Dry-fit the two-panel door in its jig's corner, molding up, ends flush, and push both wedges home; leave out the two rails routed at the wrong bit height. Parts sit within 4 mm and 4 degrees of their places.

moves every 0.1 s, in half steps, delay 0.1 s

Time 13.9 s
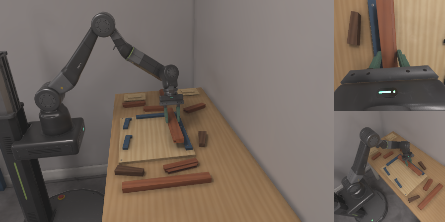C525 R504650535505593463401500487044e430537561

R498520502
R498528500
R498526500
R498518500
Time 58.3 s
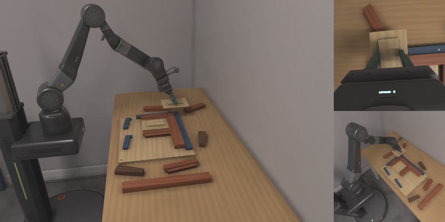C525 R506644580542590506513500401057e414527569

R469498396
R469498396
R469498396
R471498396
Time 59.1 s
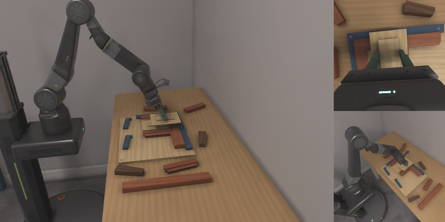C525 R493644535543590506513500401057e409521548

R471498398
R471500402
R475506414
R480512432
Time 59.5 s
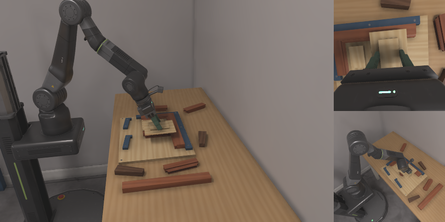C525 R487644511542590506513500401057e407522538

R488518460
R494520484
R496512496
R496502502500502500500
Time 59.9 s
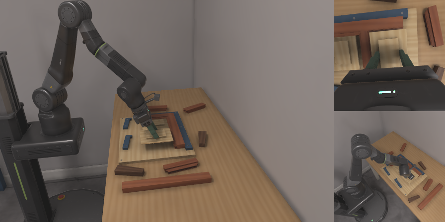C525 R485649506542590505513500401057e410523534

hold
hold
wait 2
R498498502
R498498504
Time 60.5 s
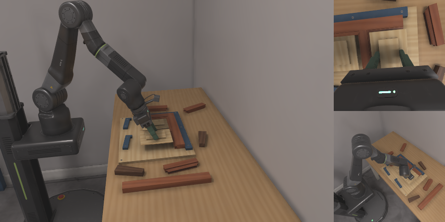C525 R485648506542590505512500401057e410523534

hold
hold
hold
R500504502
R500514502
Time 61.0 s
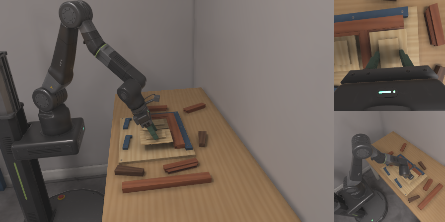C525 R485650506542591505512500401057e410524534

R500524502
R498528500
R496524500
R498516500
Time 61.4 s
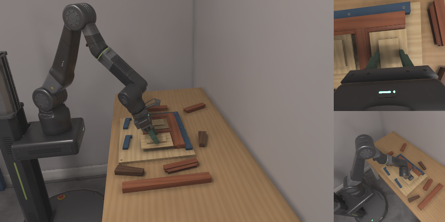C525 R485655506542591505513500401057e414526533

R500508502
R502502502
R506500504
R512500504
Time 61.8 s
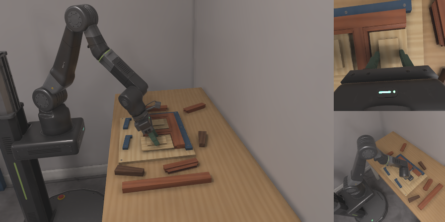C525 R487656506542590505512500401057e416527533

R514500504
R512500504
R504500510
R498500518
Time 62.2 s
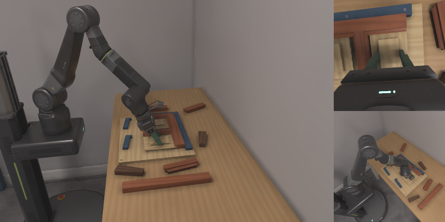C525 R489656508542591505512500401057e417528533

R496500528
R494500534
R494500532
R494500530
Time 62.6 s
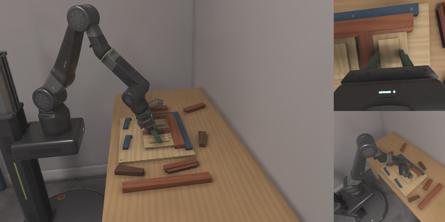C525 R488656514542590505513500401057e416527537

R496500522
R496500516
hold
hold
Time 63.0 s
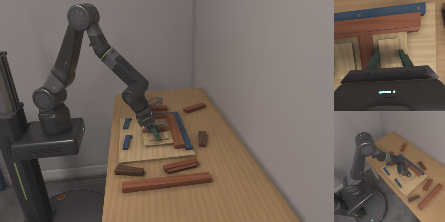C525 R487656516542590505513500401057e416526538

R498500502500500500510
R498500502500500500509
hold
hold
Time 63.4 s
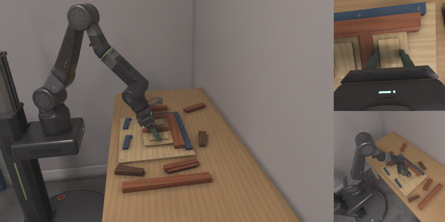C525 R487656516542591505513500401067e416526539

hold
hold
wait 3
R498478502
R498454506500500500503
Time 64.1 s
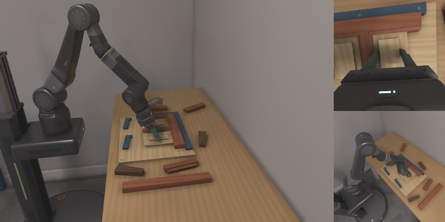C525 R488655516542591505513500401066e415526539

R492436528
R488434552
R483452580500502502500
R481478596
